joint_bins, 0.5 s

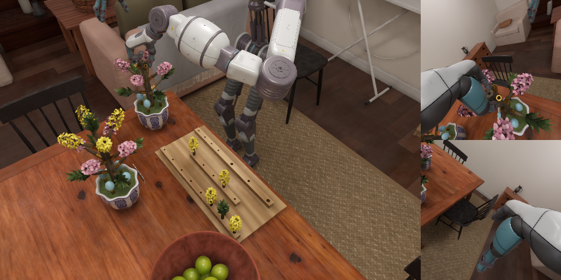R joints -23 67 43 129 65 -73 24, 469 -504 1114, 0 0 -100, 100 0 0, 119, tips 21 -14 152, 30 130 154, 6 130 155. L joints 81 38 -70 118 61 -68 31, 595 -45 1118, 0 -6 -100, -68 73 -4, 18, tips 21 -31 153, 23 -85 155, 9 -54 89. Torso joints 550. Base. Camera 1083 948 1866, -42 -50 -76, -75 66 -1

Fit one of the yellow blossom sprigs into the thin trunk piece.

128 128 129 128 128 128 128 255 128 128 128 128 128 128 128 128 128 132 160 138 136 158 136 81 75 128 135 128 128 121 128 128 127 130 127 128 128 128
